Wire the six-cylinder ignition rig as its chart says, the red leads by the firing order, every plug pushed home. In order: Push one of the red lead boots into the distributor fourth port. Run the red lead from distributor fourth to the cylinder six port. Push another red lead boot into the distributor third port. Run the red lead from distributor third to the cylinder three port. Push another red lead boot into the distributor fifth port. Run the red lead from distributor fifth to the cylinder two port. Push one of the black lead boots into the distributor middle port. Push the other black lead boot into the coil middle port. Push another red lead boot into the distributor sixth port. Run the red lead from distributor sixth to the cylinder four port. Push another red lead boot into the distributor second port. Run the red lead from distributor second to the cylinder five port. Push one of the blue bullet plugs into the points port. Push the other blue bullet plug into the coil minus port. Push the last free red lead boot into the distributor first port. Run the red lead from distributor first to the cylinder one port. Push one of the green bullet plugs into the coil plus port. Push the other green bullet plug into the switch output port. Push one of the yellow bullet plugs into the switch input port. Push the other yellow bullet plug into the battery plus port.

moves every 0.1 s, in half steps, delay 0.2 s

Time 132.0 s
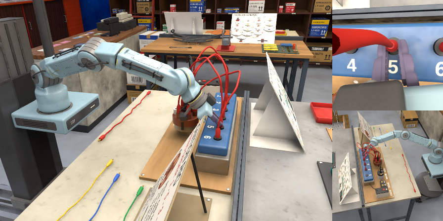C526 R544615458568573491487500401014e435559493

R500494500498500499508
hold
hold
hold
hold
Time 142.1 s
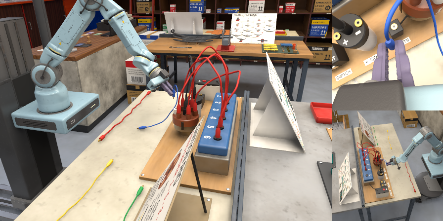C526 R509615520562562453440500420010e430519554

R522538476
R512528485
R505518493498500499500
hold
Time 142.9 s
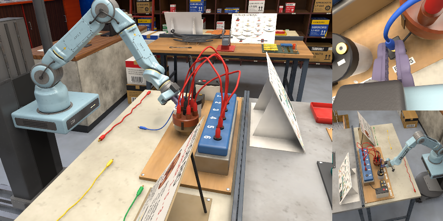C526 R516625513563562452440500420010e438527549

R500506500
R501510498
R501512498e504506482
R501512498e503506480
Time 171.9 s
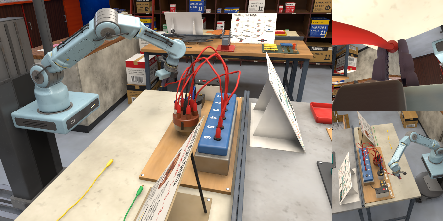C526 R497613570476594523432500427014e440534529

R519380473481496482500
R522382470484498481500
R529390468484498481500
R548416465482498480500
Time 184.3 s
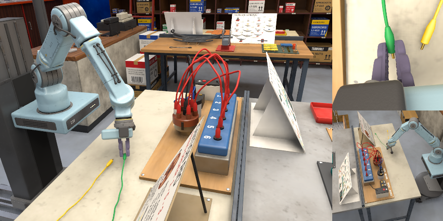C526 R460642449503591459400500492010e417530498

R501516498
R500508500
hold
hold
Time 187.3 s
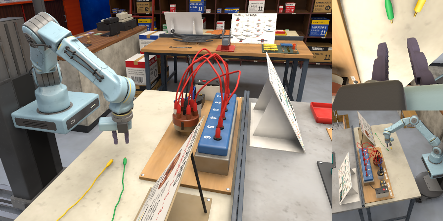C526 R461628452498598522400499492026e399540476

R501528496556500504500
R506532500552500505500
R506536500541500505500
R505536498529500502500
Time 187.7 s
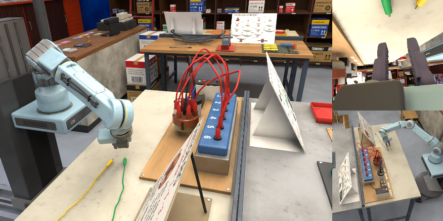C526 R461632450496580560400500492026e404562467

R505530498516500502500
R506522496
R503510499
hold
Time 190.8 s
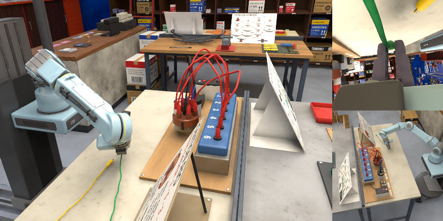C526 R458634458495579561400500491010e398553468

R496468601467494496500e485394563
R496468607465494495500e491398574
R496466607467494496500e500404585
R497464610467494496500e506408598
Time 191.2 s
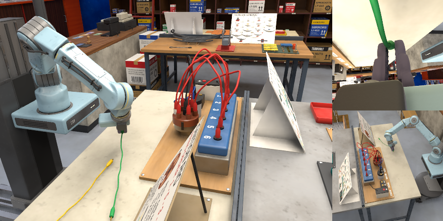C526 R456627479495591541401500488010e395530482

R496466607466494494500e508416608
R498466608466494494500e508424616
R499466611466494494500e508434621
R500468607468494494500e509446619
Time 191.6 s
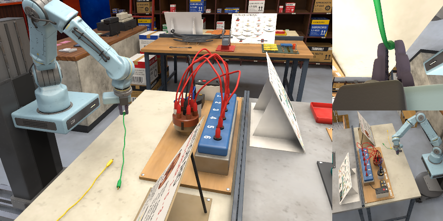C526 R455619503498599515401500484010e397512505

R504472602468496494500e508460608
R509478600470496495500e512474592
R513484595472496494500e515484578
R516486594472496494500
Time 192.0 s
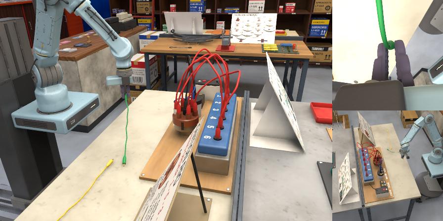C526 R456613526502599490402500480010e399502529

R518486599471496493500
R521486598471496493500
R521486602469494491500
R521486608467494490500
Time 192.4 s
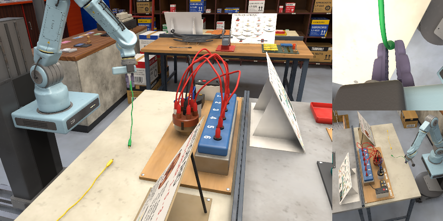C526 R459610547507595469403500476010e404502545

R520484610467496490500
R523484609469496492500e548532576
R529484599469496491500
R539486572473496492500
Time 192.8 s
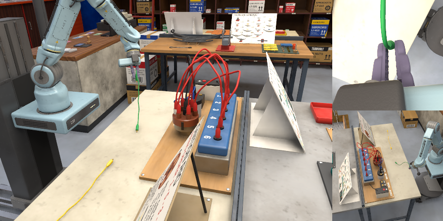C526 R464606571515584447404500472010e413507562

R557488530482496496500
R578490487491498496500
R592492454
R600492439
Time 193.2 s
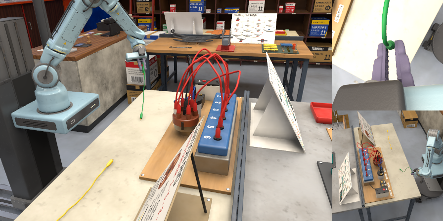C526 R475603583520573434405499470010e421513572

R603492432
R603492432e544532469
R600492433e545538470
R601492429498498499500e547542473
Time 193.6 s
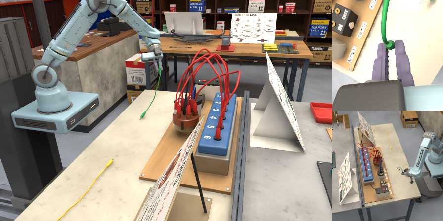C526 R496602570521572434405500470010e430520566

R601492431e548548475
R593498435
R578510435
R557522438
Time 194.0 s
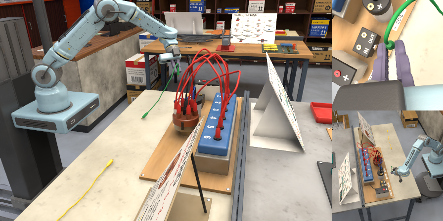C526 R518600555521572433405499470010e440530561

R537534441
R521542450
R512540464
R507536477
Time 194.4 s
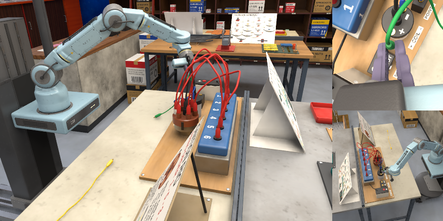C526 R529606543521572434405500469010e446538556

R505526487
R502514494
R501506498
hold
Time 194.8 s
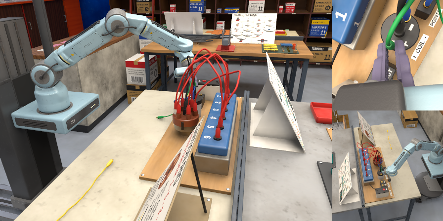C526 R531613538521572434405500469010e448541554

hold
hold
hold
hold
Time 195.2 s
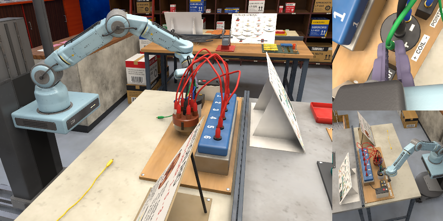C526 R531613538521572434405500469010e448541554

R500504500
R500508500
R500512500
R500512500
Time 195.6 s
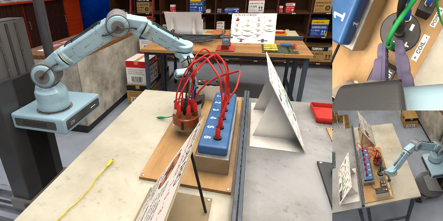C526 R531614538521572434405500469010e448541554

R500514500
R500514500
hold
R500508500
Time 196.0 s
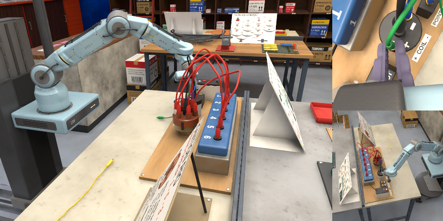C526 R531616538522572434405500469010e449542554

hold
hold
R500512500
R500518500
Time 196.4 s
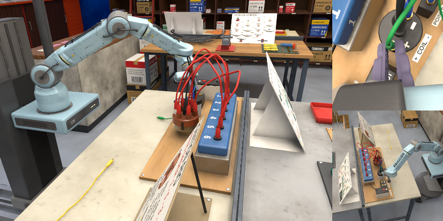C526 R531617538522571433405500469010e449543554

R500526500
R500530500
R500524500
R500516500
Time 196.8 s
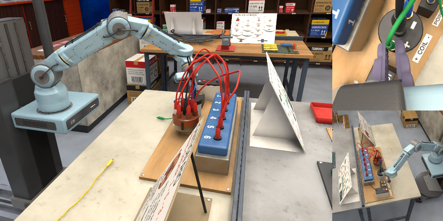C526 R531618538522571433405500469010e450543555

R500504500
R500494500
Re499498491
R499492502
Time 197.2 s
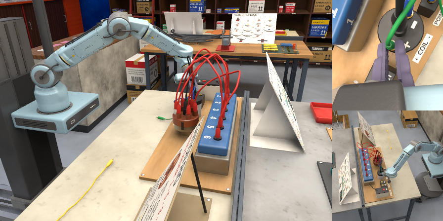C526 R531618538521571433405500469010e449543555

hold
hold
hold
R499492502500500500510
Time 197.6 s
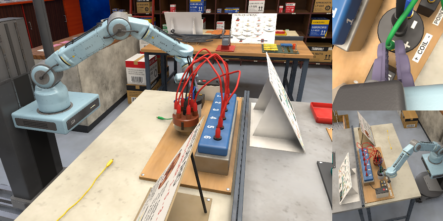C526 R531618538521572434405500469010e449543553

R499492502500500500508
hold
hold
hold
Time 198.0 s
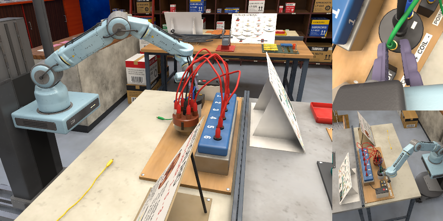C526 R531617538521572434405500469018e449543554

hold
hold
R499498502
R499494508
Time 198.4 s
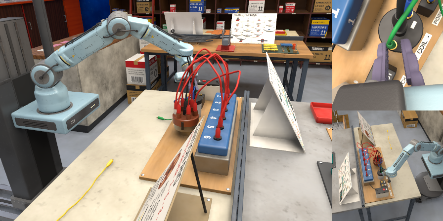C526 R531617538521572434405500469018e449543554

R497482520
R494468534
R486452548509496504500
R477446555519492507500
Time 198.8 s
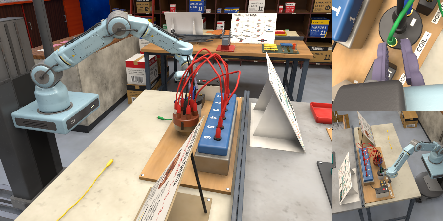C526 R531614541521572434405500469018e448541556

R459452547530486511500
R442468534540482517500
R420484513545480521500e444438415
R406500499547478522503e441446401
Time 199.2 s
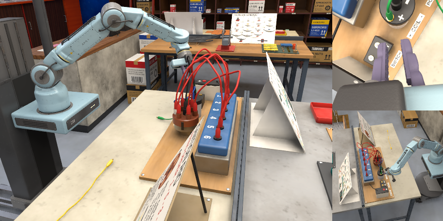C526 R524604552521584449408500462018e440529551

R408518483547478524500
R421534472545478528506
R441554458546478532500
R457568450543478533500
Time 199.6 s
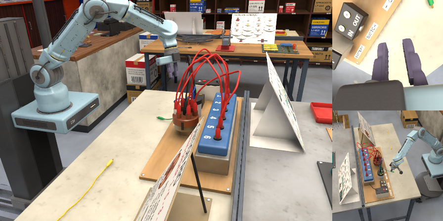C526 R504605551510598483415500447023e429521530

R465576444543478533500
R468578443542478535500e525594405
R473576451538478536500e533602425
R479576466534480534503e538602450
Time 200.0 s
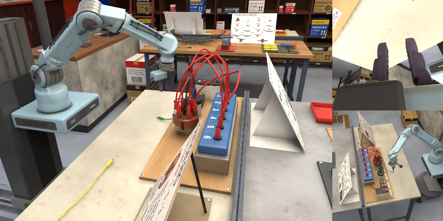C526 R496617541489599512424500435024e431531514

R485568484526484527500e537586475
R492560493516488519500e531570490
R496544499508494512500
R500526500
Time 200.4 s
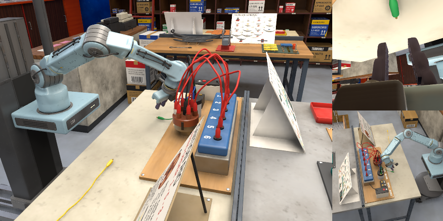C526 R491634534462586533435500424027e440555502

R500510500
R500504500500500500500
hold
hold
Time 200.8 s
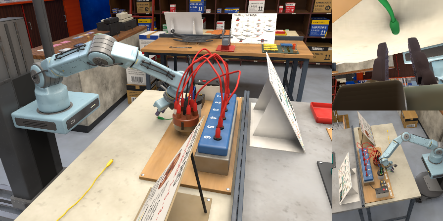C526 R491639533458584535436500423027e441559502

R497508497498500499492
R495518492497502497500
R497524492
R500524494
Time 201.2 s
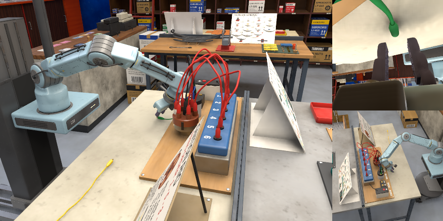C526 R490641533459585534436500423019e441559501

R501518498
R501508498
R500504500
R500502500
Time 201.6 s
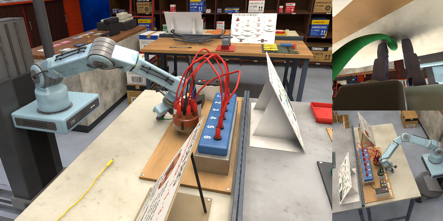C526 R490645532460585534435500424019e441561500

hold
R500500500500500500481
hold
hold
hold
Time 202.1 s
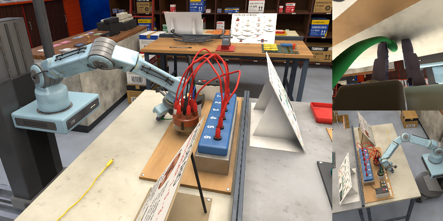C526 R490645532459585534435500424012e441561500

hold
hold
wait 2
R500490500499500497500
R500480500496500494500
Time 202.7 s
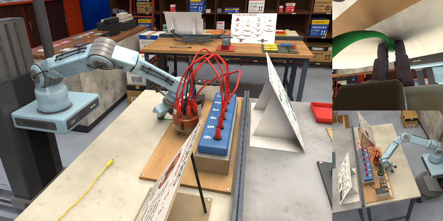C526 R490645532459585534435500424010e441561500

R503460503490498488500
R509446510482496480500
R516440525475494469500e476422529
R524442543471492463500e477418543
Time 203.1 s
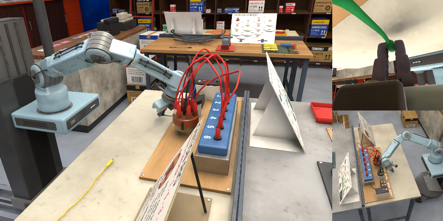C526 R491638533467591527437500423010e438551503

R532446557470492461500e484422560
R537450567469492458500e487428574
R539454566469492458500
R547454563471492457500
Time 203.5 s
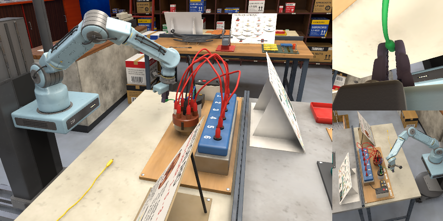C526 R497627543491599507441500419010e435538511

R561456553471492457500
R573460538471492457500
R584464532472492455500
R585472524474494456500e516500566
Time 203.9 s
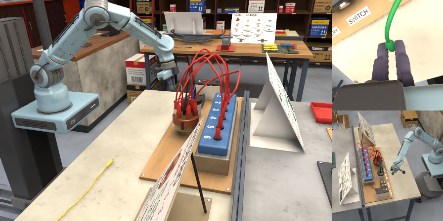C526 R511617556527595483447500415010e434526534

R582488510475494454500e520510559
R575504494475494454500e523518553
R561522485477494459500e527528542
R550534480479494464500
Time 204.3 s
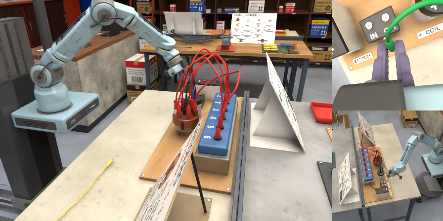C526 R528614558557576468451500413010e438527547

R537538482486496475500
R525534486492498486500
R513526488497500492500
R507518494499500497500
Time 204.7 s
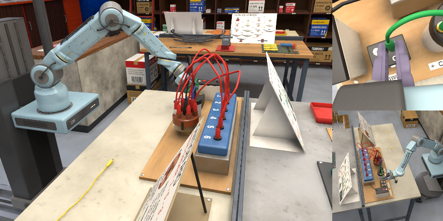C526 R537621555571560463454500411010e444535551

R501510496
R501504498
hold
hold
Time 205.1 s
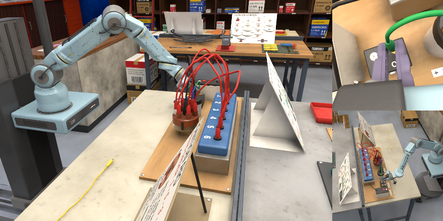C526 R537623554572559463454500411010e445537551

R501506498
R500512496
R500514496
R501512498
R500514500
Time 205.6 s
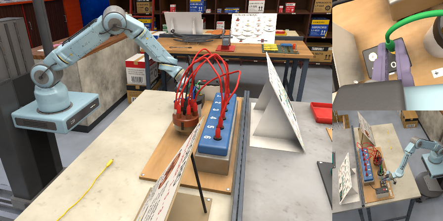C526 R537625554572559463454500411010e446538551

R500514500
R500512500
hold
hold
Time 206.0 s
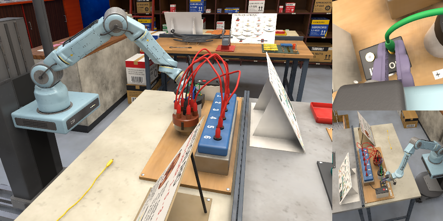C526 R537627554572558463454500411010e447539551

R500512500
R500520500
R500526500
R500530500
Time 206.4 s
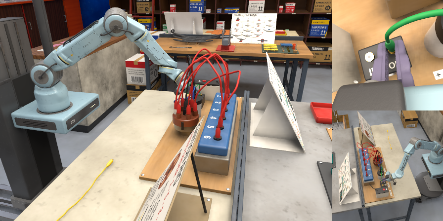C526 R537628554573558463454500411010e447540551

hold
R500516500
R500506500
R500496500
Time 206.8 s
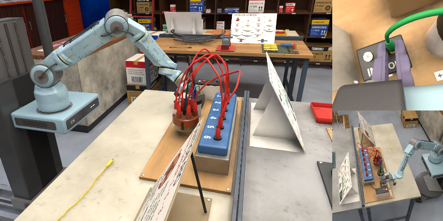C526 R537629554573557462454500411010e448540551

R500494500
hold
hold
R500494500498500499510
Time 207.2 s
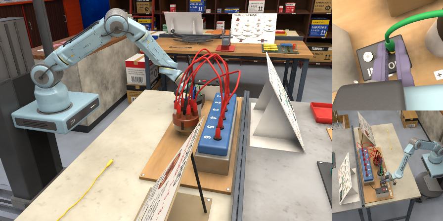C526 R537629554572559463454500411010e447540551

R500494500498500499508
hold
hold
hold
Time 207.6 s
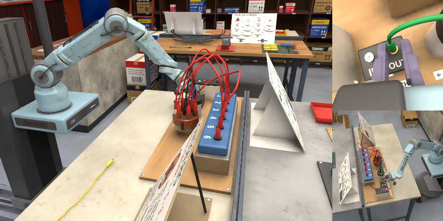C526 R538628554572559463454500411018e447540551

hold
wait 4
R497500503
R495496507
R487484512
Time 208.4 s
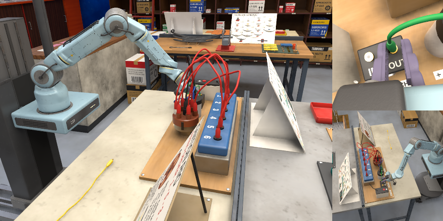C526 R537628554572559463454500411018e447540551

R474470518502500501500
R455452524503504503500
R441444520507510511500
R432446500512518519500
